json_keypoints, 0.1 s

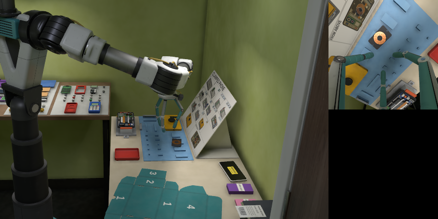R 502 -347 871, 1 0 -100, -73 68 -1, 60, tips 0 -36 200, 31 18 200, -32 18 200. Base. Camera -912 -1261 1677, 77 50 -39, 56 -82 4
{"arm": {"points": [500.9, -347.0, 991.1, 531.1, -374.1, 871.3, 472.6, -320.0, 870.8], "thumb": [0.0, -36.4, 199.5], "index": [31.4, 17.7, 199.7], "middle": [-31.5, 18.0, 199.7]}, "base": [0.0, 0.0, 0.000]}

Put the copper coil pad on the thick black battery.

{"arm": {"points": [498.4, -377.2, 988.6, 522.8, -409.0, 868.6, 475.0, -344.9, 868.6], "thumb": [0.0, -36.2, 199.3], "index": [31.2, 18.0, 199.6], "middle": [-31.4, 17.8, 199.5]}, "base": [0.0, 0.1, 0.000]}
